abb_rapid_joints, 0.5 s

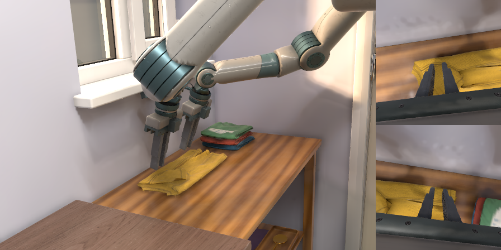R joints 37 -5 -61 61 17 -70 39, 637 116 830, 33 10 -94, 30 -95 1, 20. L joints 29 41 -59 96 -148 73 -113, 564 300 835, 25 7 -97, 30 -95 0, 19. Torso joints 942. Base. Camera -388 1034 1285, 71 -65 -27, -68 -73 -5
T_ROB_R: MoveAbsJ [37.1,-5.4,-60.7,60.7,16.6,-69.8,38.7], vmax, fine, tool0;
T_ROB_R: g_MoveTo 20.0;
T_ROB_L: MoveAbsJ [29.3,40.9,-59.1,95.7,-147.6,73.5,-113.1], vmax, fine, tool0;
T_ROB_L: g_MoveTo 19.5;
Set_torso [942.1];
Set_base [0.0,0.0,0.0];

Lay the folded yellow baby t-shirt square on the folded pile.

T_ROB_R: MoveAbsJ [31.4,1.6,-62.1,77.3,9.6,-71.6,44.0], vmax, fine, tool0;
T_ROB_R: g_MoveTo 21.4;
T_ROB_L: MoveAbsJ [31.8,36.8,-60.4,97.0,-150.4,78.4,-110.0], vmax, fine, tool0;
T_ROB_L: g_MoveTo 22.5;
Set_base [0.0,0.1,0.0];
